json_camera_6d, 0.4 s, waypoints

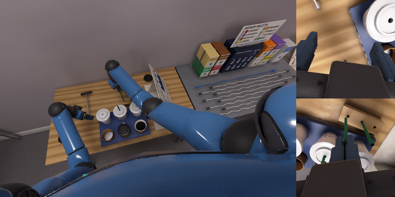R -193 -60 869, -3 47 88, 73 -59 34, 6. L -405 109 822, 9 25 96, 95 27 -16, 94. Base. Head -14 60. Camera 950, 0 -50 -87
{"right": {"position": [-0.193, -0.060, 0.869], "rotation": [-0.678, -0.660, 0.325, 0.735, -0.588, 0.337], "gripper": 0.006}, "left": {"position": [-0.405, 0.109, 0.822], "rotation": [0.296, -0.931, 0.213, 0.951, 0.266, -0.158], "gripper": 0.094}, "base": [0.000, 0.000, 0.000], "head": [-0.248, 1.050]}

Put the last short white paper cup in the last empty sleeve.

{"right": {"position": [-0.269, -0.024, 0.761], "rotation": [-0.407, -0.817, 0.408, 0.913, -0.354, 0.201], "gripper": 0.000}, "left": {"position": [-0.549, 0.080, 0.859], "rotation": [-0.091, -0.978, 0.188, 0.995, -0.082, 0.053], "gripper": 0.093}, "base": [0.000, 0.000, 0.000], "head": [-0.249, 1.050]}
